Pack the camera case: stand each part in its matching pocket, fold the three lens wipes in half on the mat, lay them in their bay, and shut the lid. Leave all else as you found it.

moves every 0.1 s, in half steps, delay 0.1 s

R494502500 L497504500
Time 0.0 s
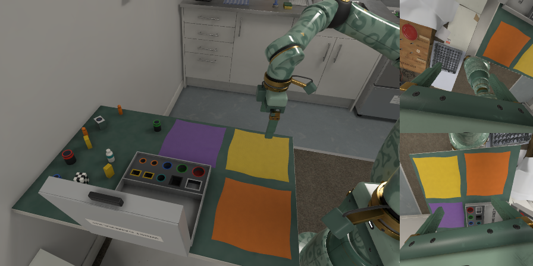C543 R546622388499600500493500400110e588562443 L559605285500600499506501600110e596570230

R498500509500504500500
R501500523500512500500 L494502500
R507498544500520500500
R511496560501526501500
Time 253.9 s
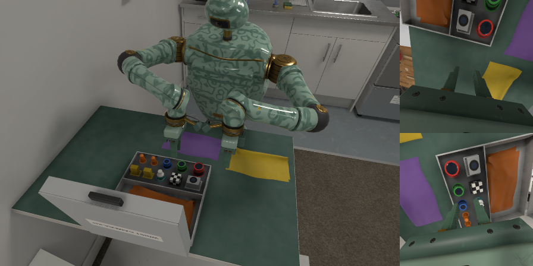C543 R478667398497599486478486403034e432613459 L523667387497599486522515596034e594632406

R575510539504500498500 L576510541507498498500
R575510539505500497500 L577512539507500498500
R575512539 L577512539507500498500
R575512539506500500500 L577512539507500498500e571510534
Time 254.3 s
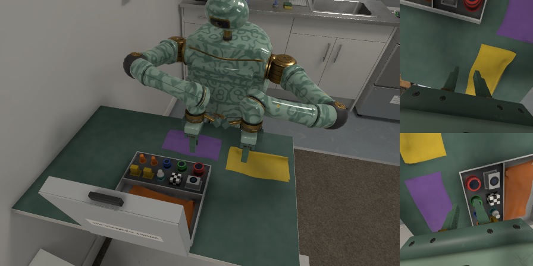C543 R496670407498600491478490403034e440615455 L542670397498599490522510597034e614632413

R575512539506500500500 L577512539
R573512538504500498500 L577514539504500498500
R575512539504500498500e547520483 L577514539507500498500
R575512539505500497500 L577512539507500498500
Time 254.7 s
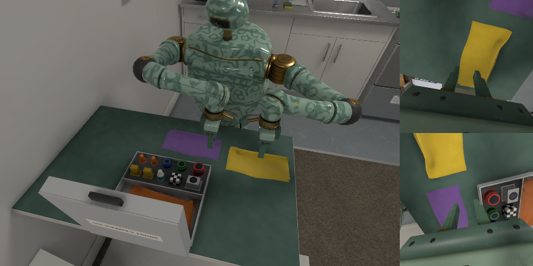C543 R510672414498600494478493403034e448616452 L556672404498600493522508597034e626634419

R575514539505500497500 L577512539507500498500
R573512538504500498500 L577512539505500497500
R570512538504500498500 L573512538504500498500
R557510532 L560510532504500498500
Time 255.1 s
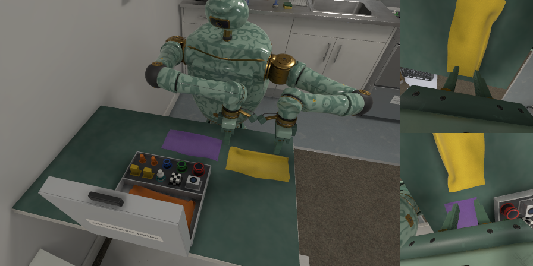C543 R527675423499600497478497403034e459620449 L573675412499600497522503597034e642633433

R541506523503500500500 L544506523
R520502510 L522502511
hold
hold
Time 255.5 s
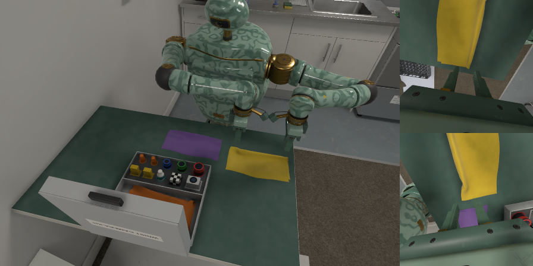C543 R536677428499600500478499403034e467621449 L582677417500600499522501597034e649631444

R499500501
hold
hold
R501508501 L500510503
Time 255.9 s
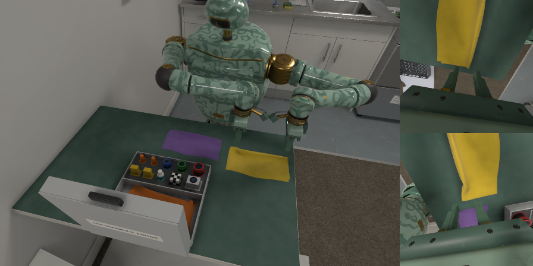C543 R536677428500600500478500403034e467621449 L582677417500600499522501597034e649631444

R503520503 L502522504
R504532504499498499500 L502534507
R506540505 L502542507
R505546507497500500500 L502548507
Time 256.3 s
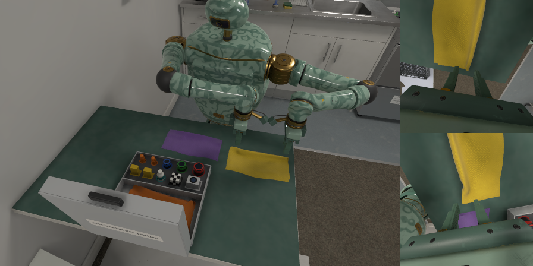C543 R537682428500600499479499402034e467624448 L582682418500600499522501598034e650631444

R505546507 L500548506
R503546505 L500548506
R501544501 L500546503
R500536500 L501536501
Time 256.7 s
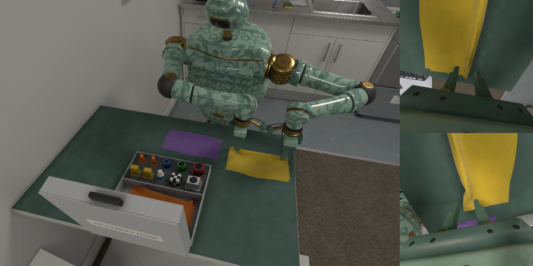C543 R538693429500600498478498402034e468630448 L583693419500600499522501597034e650633445

R500524503 L501526501
R500512503 L499514501
hold
hold
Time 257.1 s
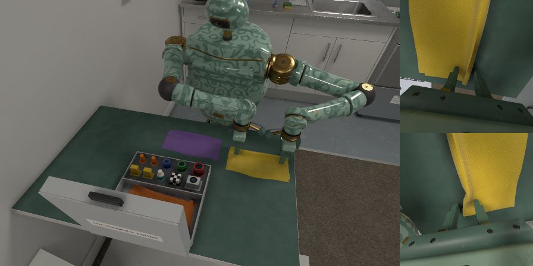C543 R538698429500600498478498402034e468633448 L583698419500600499522501597034e650634445

L501498501
hold
R500500500
R500502500 L499502501
R500504500
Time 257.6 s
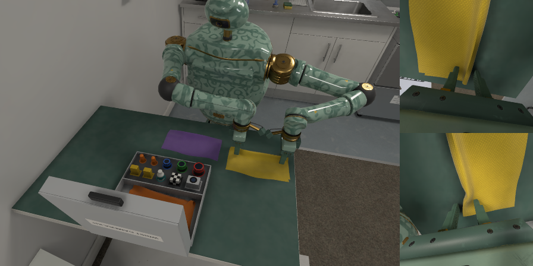C543 R538698429500600498478498402034e468633448 L583698419500600499522501598034e650634445

L500502500
R499502501 L500502500
R499504501 L500504500
hold
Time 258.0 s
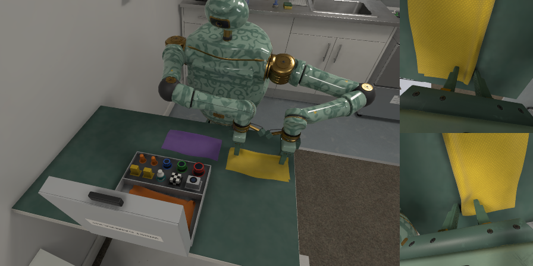C543 R538698429500600498478498402034e468634448 L583699419500600499522501598034e650634445

R500504500
hold
hold
L501504501500500500500
hold
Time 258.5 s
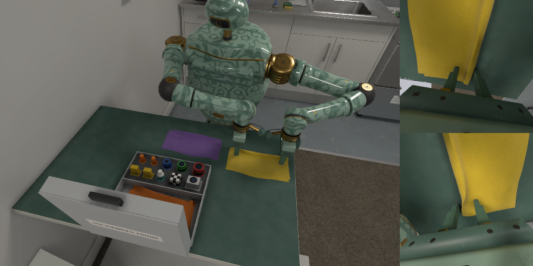C543 R538699429500600498478498402034e468634448 L583699419500600499522501598034e650634445

L500502500
hold
hold
R500502500501500499496 L500502500500500500496
hold
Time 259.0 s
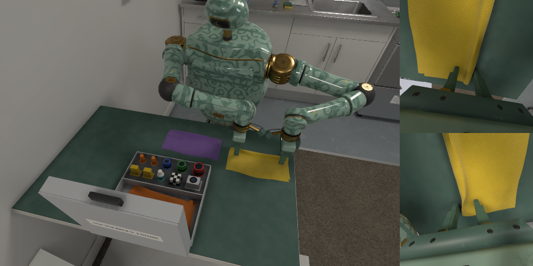C543 R538699429500600498478498402031e468634448 L583699419500600498522502598031e650634445

R500504503500500500496 L500502503500500500496
hold
R500502503501500501496 L500502503503500500496
R500502503503500500500
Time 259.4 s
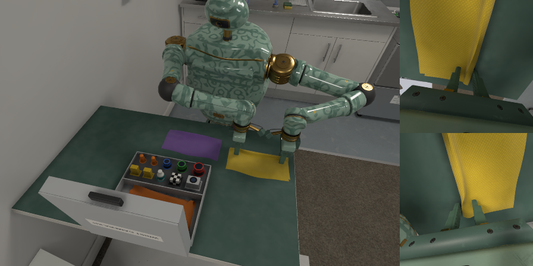C543 R538699429500600497478497402023e468634448 L583699419500600498522502598023e650634445

R500502503501500499496 L501504501500500500496
R500504503 L501504501500500500500
R500504503500500500496 L500502503501500501496
hold
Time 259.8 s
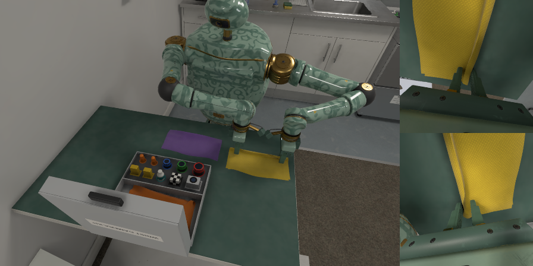C543 R538699429500600497478497402016e468634448 L583699419499600498522502598016e650634445

R500502503503500500496 L500502503501500499496
L500502503501500499500
R500504503500500500497 L500504503500500500496
R500504503500500500500
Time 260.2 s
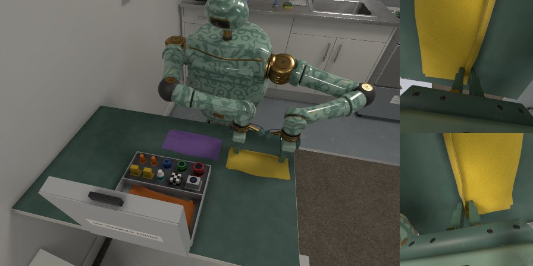C543 R538698429500600498478498402011e468634448 L583699419500600498522502598012e650634445

R500502503500500500497 L502502504
L500502503503500500500
R501504501503500500497 L500502503503500500497
R501504501503500500505
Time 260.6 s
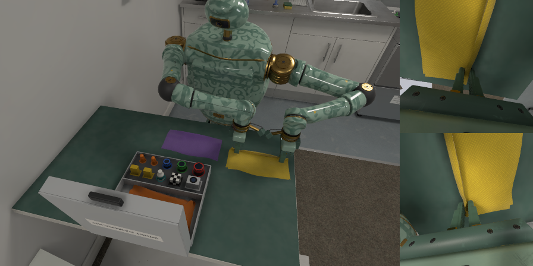C543 R538698429500600497479497402010e468634448 L583699419500600498522502598012e650634445

R500502503 L501504501500500500497
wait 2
L500502503
R501504501
hold
R500504503500500500500
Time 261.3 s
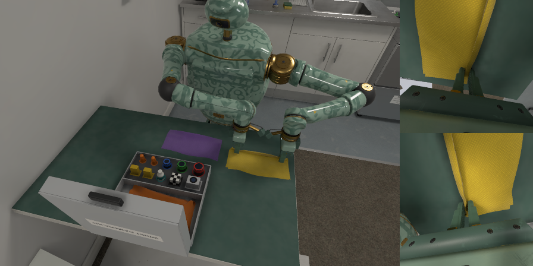C543 R538698429500600498479498402010e468634448 L583699419500600498522502597011e650634445

L501504501
hold
R501502501
L500502503
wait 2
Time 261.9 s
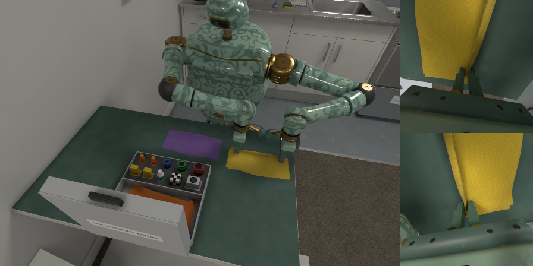C543 R538698429500600498478498402010e468634448 L583699419500600498522502597011e650634445

R499502501500500500492 L501502501503500500496
hold
R501502501500500500497 L501502501500500500500
hold
hold
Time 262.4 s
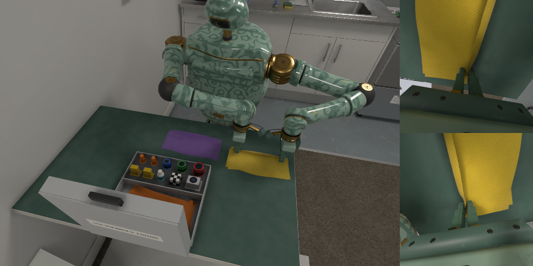C543 R538698429500600498478498402008e468634448 L583699419500600499522502598010e650634445

L500500503
R500500503
L501498501500500500496
R500498500
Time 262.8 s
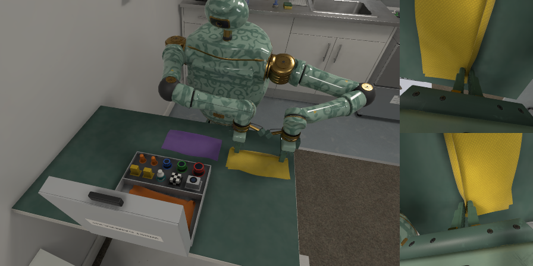C543 R538698429500600498479498402008e468633448 L583699419500600498522502598010e650634445

L500496500500500500497
hold
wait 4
L500502500
hold
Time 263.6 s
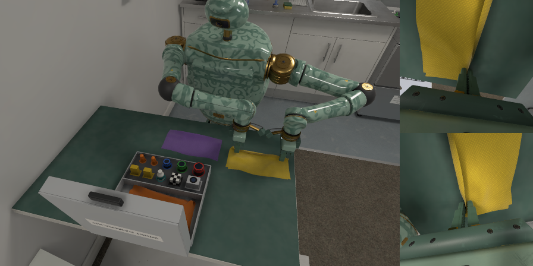C543 R538698429500600498479498402008e468633448 L583698419500600499522502598002e650634445

hold
hold
R500488497 L498488496
R499476492 L498474490497500500500
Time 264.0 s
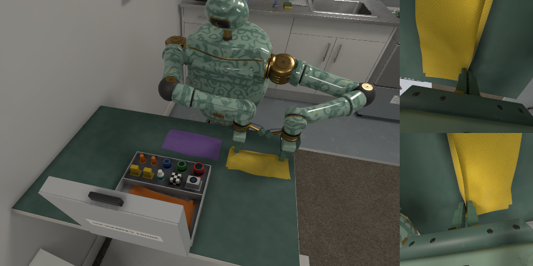C543 R538698429500600498479498402006e468633448 L583698419500600499522501597002e650634445

R496464486497502500497 L495460485496500502500
R494454479494502500500 L493452481496500502500
R493448475494500500500 L491450476496500502500
R493452472496500502500 L491452474494500500500
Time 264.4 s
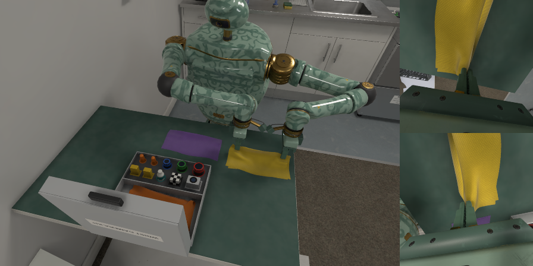C543 R537689425500600495478495403002e468628448 L581689415499600496522505597002e650633444

R492454469496500502500 L492452469494500500500
R494454468494500500500 L492454469496500502500
R492454466493500502500 L492454466496500502500
R492454466 L492454466494500500500
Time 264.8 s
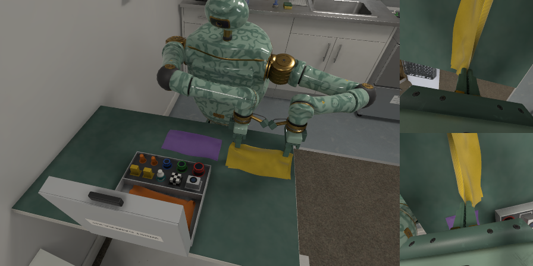C543 R535679418499600492478492403002e468621449 L580679408498600492522508597002e648633441

R492454466496500502500 L492454466494500500500
R492454466493500502500 L492454466494500500500
R492454469493500502500 L492452469493500502500
R492452469493500502500 L493450472492498503500
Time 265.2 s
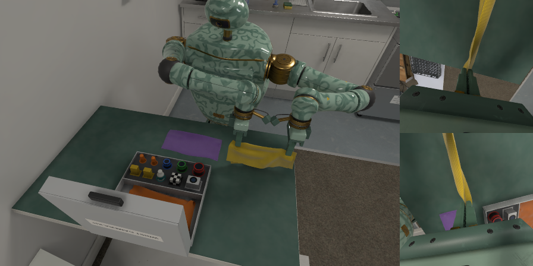C543 R534669411497599488478488403002e470614450 L578669401497599488522512597002e644632436

R494450473487500502500 L493450475489500504500
R494448479485500502500 L496450478487500502500
R495456485487500502500 L496456483487500502500
R496468489490500502500 L496468489490500502500
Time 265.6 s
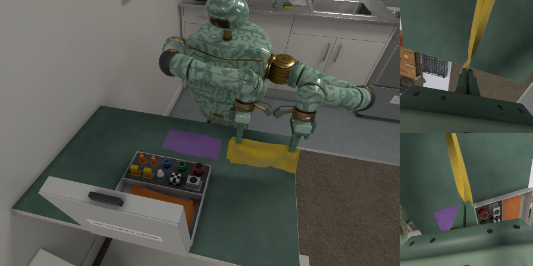C543 R532658405496598480478479405002e471608451 L577659395495598480521520596002e642630434

R500484494 L498484496494500500500
L500494500
hold
hold
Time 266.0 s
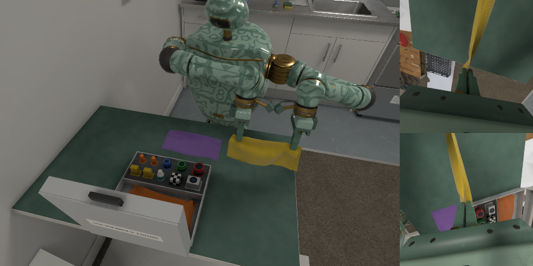C543 R532655404495597477478476405002e471605452 L577656394495597477522524595002e641629433

hold
hold
hold
R499498501
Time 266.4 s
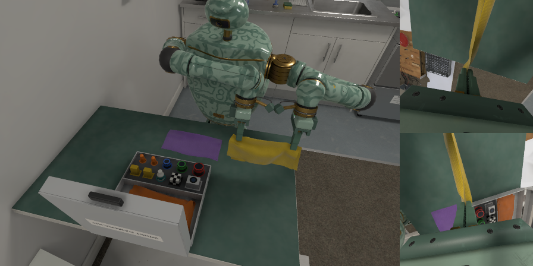C543 R532656404495597477479476405002e471605452 L577656394495597477521524595002e642629433

hold
hold
hold
hold
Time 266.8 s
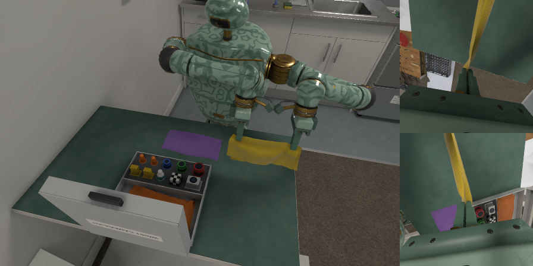C543 R532655404495597477479476405002e471605452 L577656394495597477521524595002e642629433

hold
R486492501499500501500 L486490501497500500500
R470482500496500502500 L469482499496500502500
R450470499493500502500e456488504 L450472499493500502500
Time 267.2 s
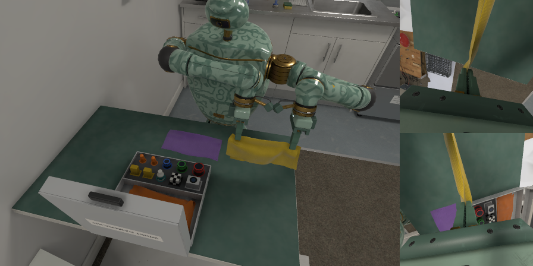C543 R530654404495597476479475405002e470604452 L575654394494597476521525594002e641629432

R440464498493502502500e444482509 L439464499492500501500
R433464497492502503500e443478516 L432462498490500502500
R433466497492500503500 L432466496490500502500
R433470494492500503500 L432472493492500503500
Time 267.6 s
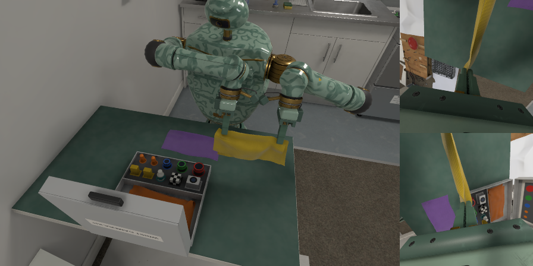C543 R515646403493595469479468408002e456599455 L560647393493595469521532593002e628624421

R433476489493500502500 L431476490493500502500
R431482484496500502500 L431482484493500502500
R430488483496500502500 L430488483
R429494480496500502500 L428494482496502502500
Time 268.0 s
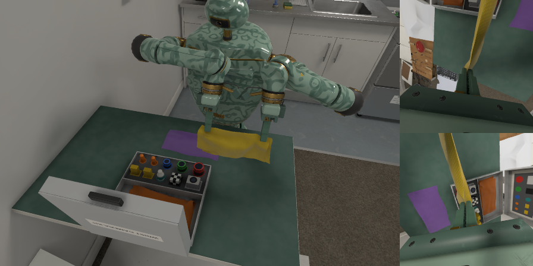C543 R502642400492594466479465409002e447598458 L546643390493594466520535591002e618621415

R428498479496500502500 L428498479493502502500
R428498479496500502500 L429500477
R429498477496502502500 L429500477496500502500
R429500477496502502500 L429500477495500503500
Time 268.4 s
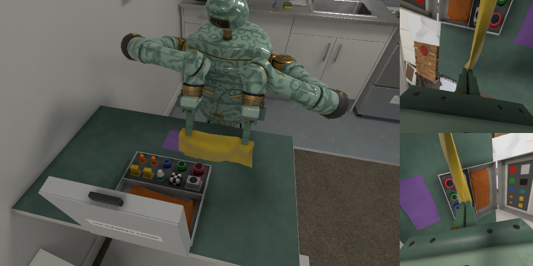C543 R486642396491592463479462410002e437599462 L531643385492593463521538590002e604619409

R428500479496500502500 L429500477495500503500
R429498477494500500500 L429498477493500502500e427512489
R429498477494500500500 L429498477
R426500478495500503500 L428500476496500502500
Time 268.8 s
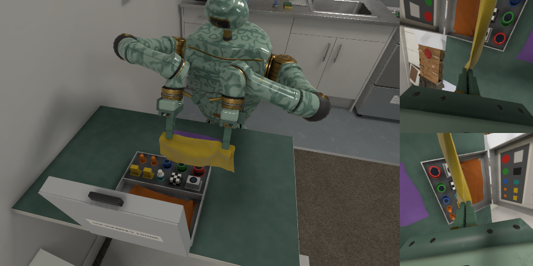C543 R471642390491591460479459411002e429601466 L515642380491591460520541589002e588620406

R429498477495500503500 L428500476495500503500
R429498477 L429500477493500502500
R429498477496500502500 L432500477493500502500
R433500473494500500500 L435502471
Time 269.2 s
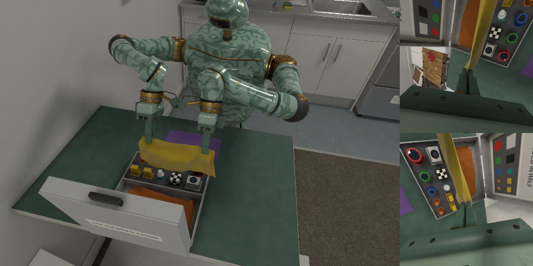C543 R455642385490590457480456412002e423603469 L499643375491590457520544588002e572622407

R441502467494500500500 L440502465495502503500
R449502458489500504500 L451504456488502505500
R457504449482500505500 L459506447480500504500
R467506441476500506500 L468508437476500506500
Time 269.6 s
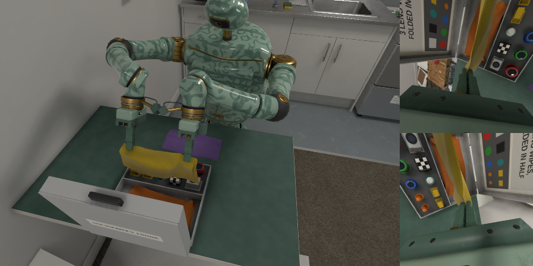C543 R442643377489587452481450415002e421606470 L487643366489587452519549585002e558624409

R475506432473500506500 L475508432472500507500
R483508426472500507500 L483508426472500507500
R485508423471500506500 L484510422471502506500
R484510424471500506500 L485512420471502506500
